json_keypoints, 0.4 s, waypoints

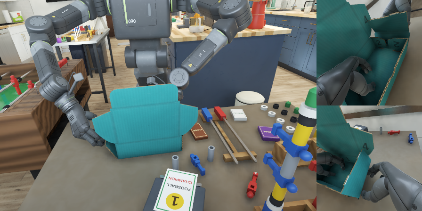R 544 -66 55, -38 58 -72, 93 25 -28, 50, tips 15 14 124, 24 79 125, 6 79 125, -10 40 66, -21 39 60. L 517 113 17, -4 -15 -99, -94 35 -1, 35, tips 15 -23 124, 23 -74 125, 6 -73 124, -10 -40 65, -21 -39 59. Base. Camera 1056 201 450, -87 -12 -48, -11 99 -5
{"right": {"points": [589.2, -136.1, 141.2, 511.7, -74.8, 64.7, 576.5, -57.4, 45.0], "thumb": [15.2, 14.2, 124.3], "index": [23.5, 79.0, 125.4], "middle": [6.4, 79.3, 125.5], "ring": [-9.7, 40.4, 66.2], "little": [-20.9, 39.3, 59.7]}, "left": {"points": [522.4, 130.5, 135.8, 491.5, 122.3, 16.9, 543.1, 103.3, 17.5], "thumb": [14.6, -23.4, 123.5], "index": [23.3, -73.6, 124.9], "middle": [6.0, -73.2, 123.6], "ring": [-9.7, -40.5, 64.9], "little": [-21.2, -39.2, 58.9]}, "base": [0.0, 0.0, 0.000]}

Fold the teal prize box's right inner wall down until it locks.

{"right": {"points": [600.5, -135.4, 133.1, 514.9, -57.2, 86.2, 573.8, -46.2, 49.5], "thumb": [15.3, 13.8, 124.6], "index": [23.3, 79.3, 125.4], "middle": [6.4, 79.2, 125.6], "little": [-20.5, 39.3, 59.0]}, "left": {"points": [519.3, 131.4, 125.8, 485.2, 123.7, 7.2, 540.8, 103.2, 7.4], "thumb": [14.8, -20.0, 124.4], "index": [23.3, -73.0, 124.9], "middle": [6.7, -75.0, 124.9], "ring": [-9.8, -40.6, 64.1], "little": [-20.7, -39.3, 58.6]}}
